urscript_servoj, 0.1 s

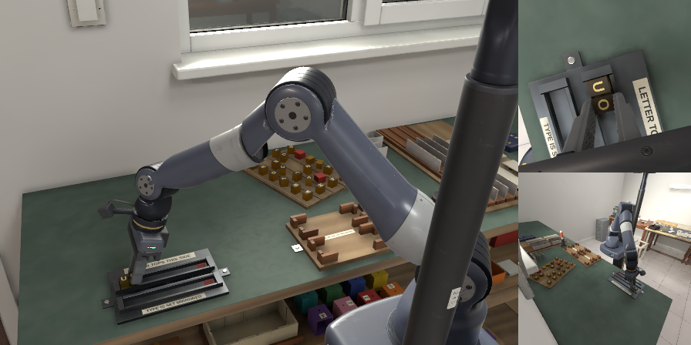R joints -49 53 68 17 47 128, 414 485 37, -1 31 -95, 100 2 0, 23. Torso joints 410. Base. Camera -387 526 728, 80 -32 -50, -36 -93 1
servoj([-0.8617, 0.9257, 1.1834, 0.2919, 0.8165, 2.2352])
rq_move(202)
set_torso([0.410])
set_base([0.000, 0.000, 0.0000])

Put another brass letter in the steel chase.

servoj([-0.8636, 0.9315, 1.1782, 0.2913, 0.8144, 2.2368])
rq_move(255)
set_base([0.000, 0.000, -0.0001])
